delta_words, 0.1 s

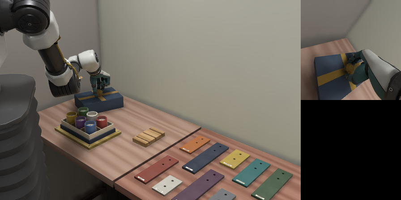R -244 685 1572, 0 100 -1, 27 0 96, 31, tips 15 22 124, 24 68 125, 7 68 125, -10 40 63, -21 40 57. Base. Camera 758, 0 42 91, 100 0 0

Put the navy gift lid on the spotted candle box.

R up 26 tipaway 0 close 15t502521494i499491498m500490497r500500497l500500498 B500500500
